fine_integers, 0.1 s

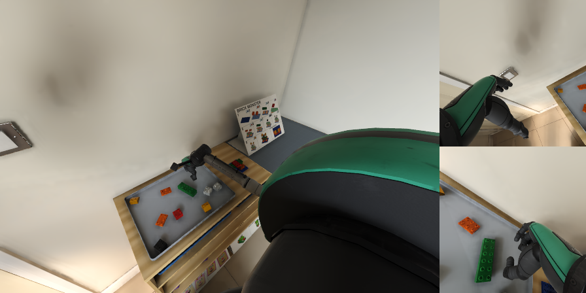R 532 -331 70, -1 2 -100, 99 -17 -1, 24, tips 16 20 106, 16 74 108, 6 44 74, -10 40 66, -22 39 59. L 494 72 521, 1 1 -100, -100 0 -1, 96, tips 15 12 123, 21 -106 124, 4 -106 125, -13 -107 122, -28 -104 102. Base. Head -45 37. Camera 71 -62 645, 55 -57 -61, -71 -70 2
53155,-33096,7009,-23872,-20146,-40,2383,1599,1995,10646,1638,7381,10767,634,4375,7418,-1031,4030,6618,-2156,3924,5928,49423,7172,52103,-22122,22118,22,9600,1509,1201,12308,2107,-10568,12423,399,-10622,12529,-1252,-10689,12155,-2812,-10441,10220,0,0,0,-7888,6418

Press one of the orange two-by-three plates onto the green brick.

55179,-28025,7071,-24199,-19887,-53,2389,1599,1989,10639,1609,7391,10768,635,4337,7363,-1034,4035,6637,-2146,3953,5940,49421,7160,52097,-22125,22125,18,9600,1509,1201,12308,2107,-10568,12423,399,-10622,12529,-1252,-10689,12155,-2812,-10441,10220,7,-5,-2,-7885,6417
